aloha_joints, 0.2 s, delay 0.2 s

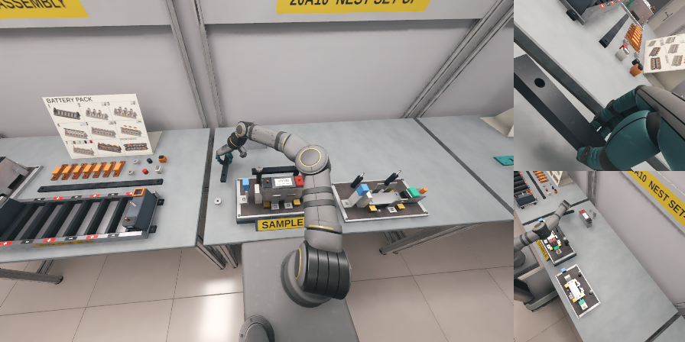R joints 16 73 65 66 -33 50 -56, 559 248 60, 1 0 -100, 11 99 0, 19, tips 13 23 104, 18 54 106, 4 55 105. Torso joints 577. Base. Head -6 53. Camera 15 152 691, 60 -6 -80, -10 -100 0
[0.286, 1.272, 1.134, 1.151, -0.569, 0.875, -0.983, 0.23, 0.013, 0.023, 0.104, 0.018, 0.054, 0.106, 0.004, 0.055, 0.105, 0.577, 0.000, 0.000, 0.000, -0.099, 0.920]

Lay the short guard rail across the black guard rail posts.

[0.661, 0.991, 1.238, 1.499, -0.474, 0.837, -0.834, 0.05, 0.015, 0.041, 0.098, 0.017, 0.040, 0.101, 0.004, 0.050, 0.102, 0.577, 0.000, 0.000, 0.000, -0.098, 0.920]
